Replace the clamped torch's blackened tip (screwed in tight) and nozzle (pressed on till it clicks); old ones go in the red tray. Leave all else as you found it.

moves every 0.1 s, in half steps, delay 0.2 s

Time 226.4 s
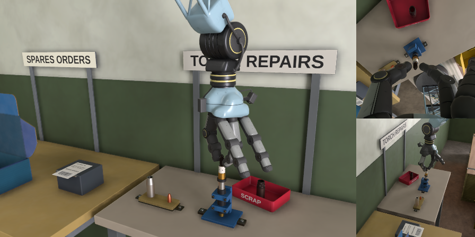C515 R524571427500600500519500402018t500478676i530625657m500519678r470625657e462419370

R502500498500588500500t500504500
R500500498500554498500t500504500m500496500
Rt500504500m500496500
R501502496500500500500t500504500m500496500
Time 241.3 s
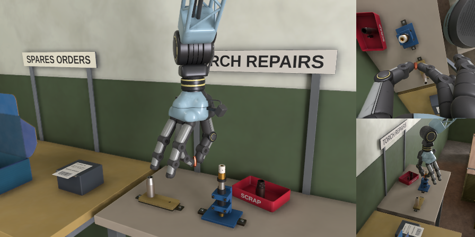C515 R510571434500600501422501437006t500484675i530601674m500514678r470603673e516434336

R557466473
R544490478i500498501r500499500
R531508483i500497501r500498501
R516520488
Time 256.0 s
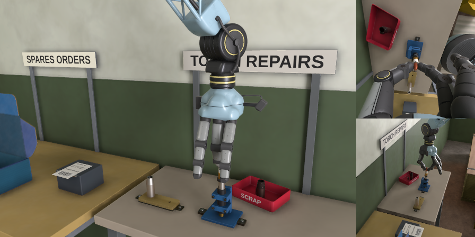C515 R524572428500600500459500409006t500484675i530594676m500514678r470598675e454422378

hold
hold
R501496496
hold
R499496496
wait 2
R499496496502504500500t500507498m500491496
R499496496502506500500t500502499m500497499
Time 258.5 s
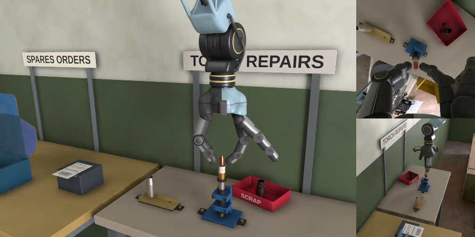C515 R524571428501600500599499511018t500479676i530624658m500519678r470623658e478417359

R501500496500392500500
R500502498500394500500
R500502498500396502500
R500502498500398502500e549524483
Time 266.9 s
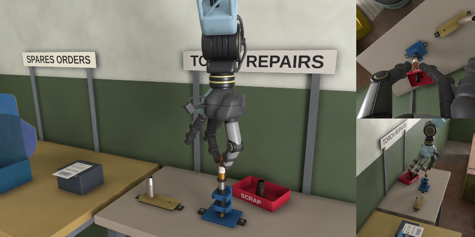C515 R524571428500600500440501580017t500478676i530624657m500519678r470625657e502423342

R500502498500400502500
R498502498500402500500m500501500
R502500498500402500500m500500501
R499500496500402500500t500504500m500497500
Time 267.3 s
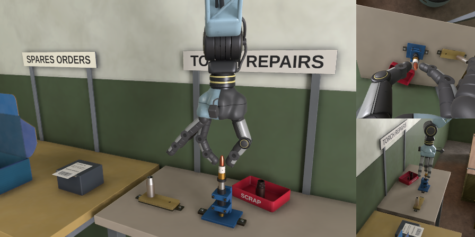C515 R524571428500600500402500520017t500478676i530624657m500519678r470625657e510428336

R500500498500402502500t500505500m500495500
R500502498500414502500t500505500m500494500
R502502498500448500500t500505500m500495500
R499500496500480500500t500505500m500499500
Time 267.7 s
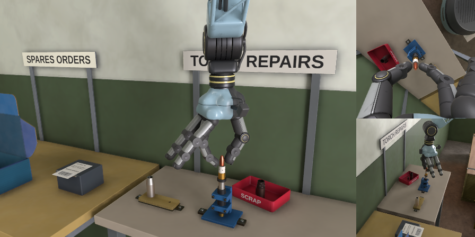C515 R524571428500600500412500452011t500481676i530624657m500516678r470625657e518434331

R499500496502500500500t500501499m500496498
R499502496502520500500t500505497i500497503m500491496r500498502e499510521
R499500496500554500500t500508496i500493506m500485494r500494505
R500500498500582500500t500510496m500485494r500491507
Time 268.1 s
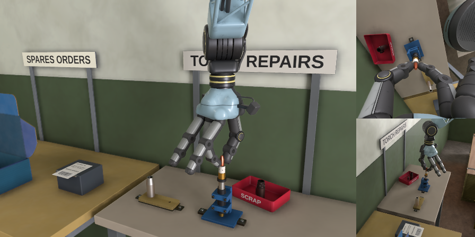C515 R524571428500600500420500441008t500483676i530624657m500515678r470625657e518434330

R500498498500596500500i500492506r500492506
R499498496500600500500i500492506r500492506
R500500498500600500500i500492506r500492505
R499498496500598498500i500492505r500492505
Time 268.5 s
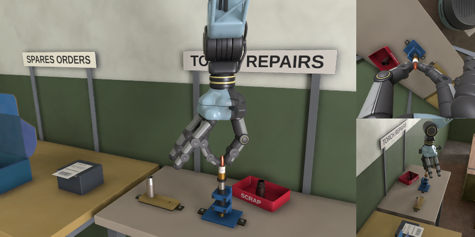C515 R524571428500600500400500495006t500484676i530616664m500513678r470616664e512429335

R499498496500600498500i500492505r500492505
R499498496502602500500i500492505r500492505
R499498496502602500500i500492505r500492505
R499498496500602500500i500493504r500492504e465496543
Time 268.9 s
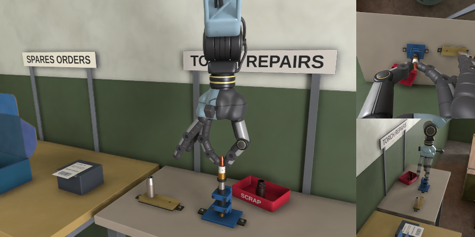C515 R524571428500600500422500562006t500484676i530606670m500513678r470606671e503424341

R499500496500604500500
R499498496500604500500
R497498497500604498500i500498501r500497501
R497500497500602500500
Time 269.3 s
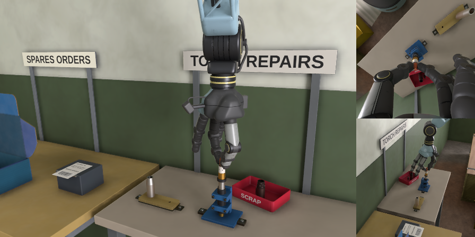C515 R524571428500600500494500600006t500484676i530599675m500513678r470597675e495420347

R497498497500602500500
R499498496500604500500
R498498498500606498500
R498498498500608500500
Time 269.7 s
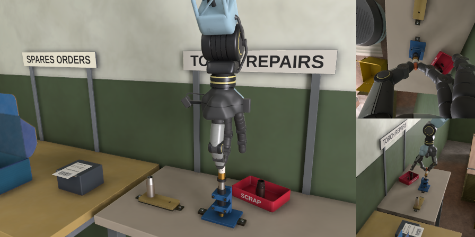C515 R524571428500600500556500583006t500484676i530598675m500513678r470595676e486418353

R500498498500608500500
R498498498500608500500
R498498498500608498500
R500498498500608498500
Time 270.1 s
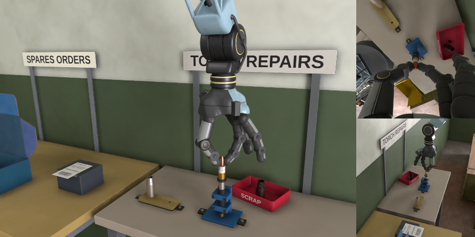C515 R524572427500600500598500520006t500484676i530598676m500513678r470595676e478418360

R500498498500608500500e461514544
R500498498502610500500
R500498498502610500500
R500498498500608498500
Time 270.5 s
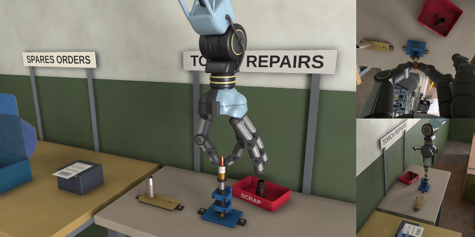C515 R524572427499600500584500445006t500484676i530598676m500513678r470595676e469418366

R500498498500606500500
R500498498500604500500
R500498498500604500500
R500498498500602498500
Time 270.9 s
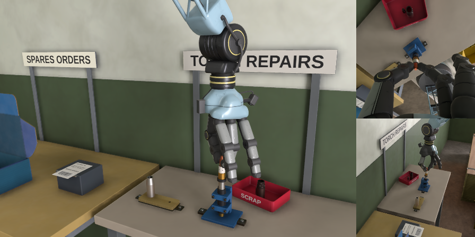C515 R524572427500600501521501402006t500484676i530598676m500514678r470595676e461420372

R499498496500576498500
R499498496500538500500
hold
hold
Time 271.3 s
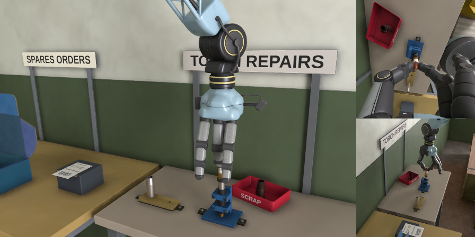C515 R524572428500600500460500408006t500484676i530598676m500514678r470595676e454422377

R499498496500502500500t500506497m500490496
R499498496500504500500t500502499m500497499
R499498496500500500500t500499500m500501500
R500498498500488500500
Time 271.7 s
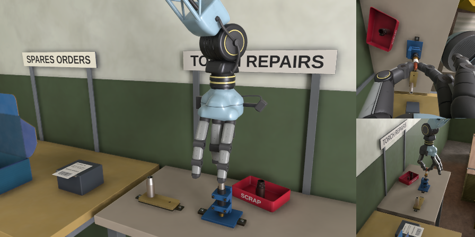C515 R524572428500600500457500409007t500484676i530598676m500514678r470595676e454422377

R502498498500454500500m500501500
R501500496500418500500t500499500m500501500e532498487
R501500496500400500500t500497500m500503500
R499500496500396500500t500496499m500504499
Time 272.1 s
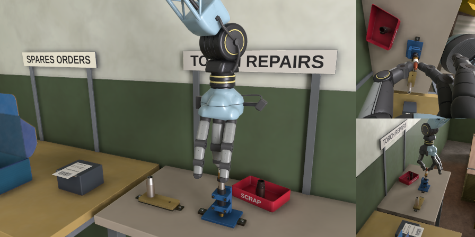C515 R524571428500600500478500403010t500482676i530598676m500516679r470595676e458421375

R498500498500396502500t500496499m500503499
R500500498500394502500t500498500i500510494m500502500r500511494
R501500496500392502500i500516490r500517491
R499500496500390502500i500520487r500517490
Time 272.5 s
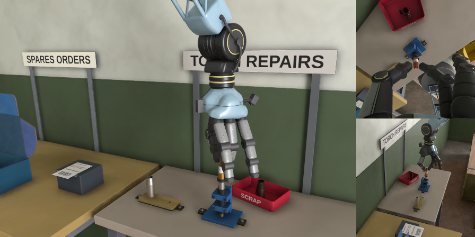C515 R524571428500600499550499413017t500479675i530598675m500519678r470595676e466418368

R499502496502392502500i500516489r500515490
R502502498502392502500i500511491r500513491
R501500496500392500500i500507494r500510493
R500500498500392500500r500506495
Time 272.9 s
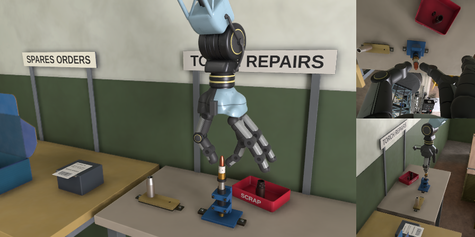C515 R524572428500600500597500474018t500478676i530619662m500520678r470615664e475417362

R499500496500392502500r500503497
R501500496500392502500
R501500496500392500500r500504496e547518483
R498502498500394500500
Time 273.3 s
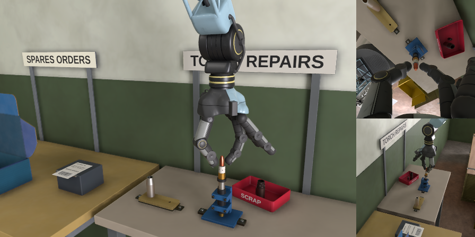C515 R524571428500600500587500550018t500478676i530624657m500520678r470621660e483418356

R500502498500396502500
R500500498500398502500
R501500496500398500500
R499500496500396500500
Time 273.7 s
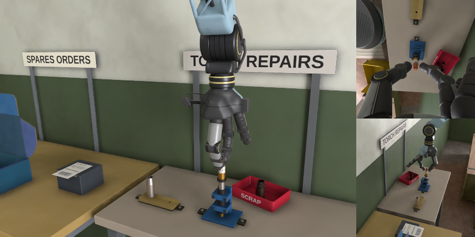C515 R524571428500600500528500596018t500478676i530624657m500520678r470621660e492419349

R499502496500396502500
R502502498500396502500
R502500498500398500500
R500500498500398500500
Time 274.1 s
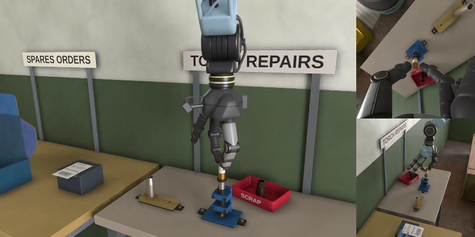C515 R524571428500600500455500589018t500478676i530624657m500520678r470621660e500422343

R498500498500400500500
R501500496500400500500
R499502496500400502500e546542487
R500502498500402502500m500499500r500503497
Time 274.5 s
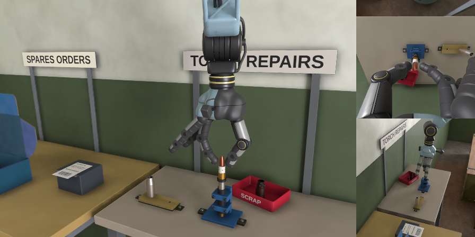C515 R524571428500600500407500536018t500478676i530624657m500520678r470621660e508426337

R502502498500402500500t500504500m500495500
R500500498500402500500t500505500m500494500
R498500498500418500500t500505500m500494500
R502500498500452500500t500505500m500494500e524532505
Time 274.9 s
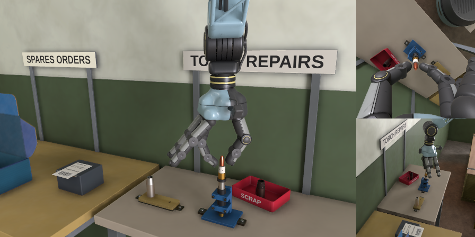C515 R524571428500600500406500466015t500480676i530624657m500517678r470621661e516433331

R499500496500480500500t500505500m500499499
Rt500501499m500496498
Rt500504498i500497502m500490496r500502498
Rt500507496i500493506m500485494r500498501
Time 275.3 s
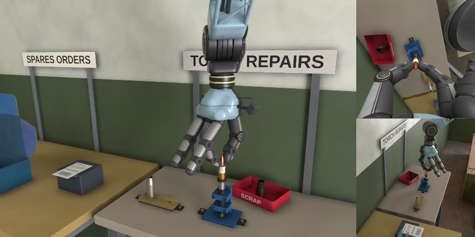C515 R524571428500600500422500438008t500484676i530624657m500515679r470620661e520435329

Rt500509496i500492506m500484493r500494504
Ri500492506r500494505
R500500498500502500500i500492506m500485494r500496503
R500500498500516500500i500492505r500498501
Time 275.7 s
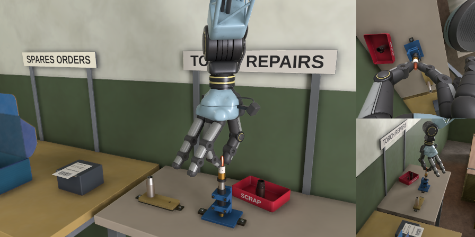C515 R524571428500600500421500438006t500484675i530616664m500513678r470611668e520435329

R500500498502534500500i500492505r500499501
R500498498502544500500i500492505
R501498496500546500500i500492505r500502499
R502500498500546500500i500492505
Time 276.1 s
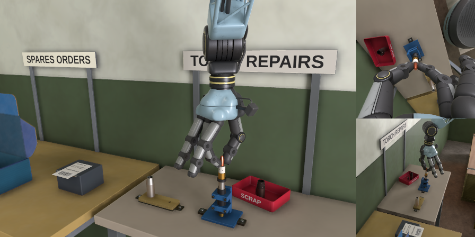C515 R524571428500600500413500451006t500484675i530608669m500513678r470606672e517433331

R500500498500546500500i500491504
R499498496500546500500
R499500496500546500500
R499500496500546500500
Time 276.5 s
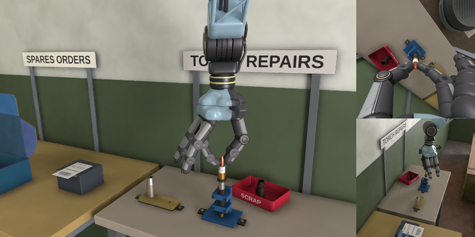C515 R524571428500600500401500487006t500484675i530596675m500513678r470608670e514431334

R499498496502546500500
R501500496500544498500
R499498496500544498500
R500500498500546500500
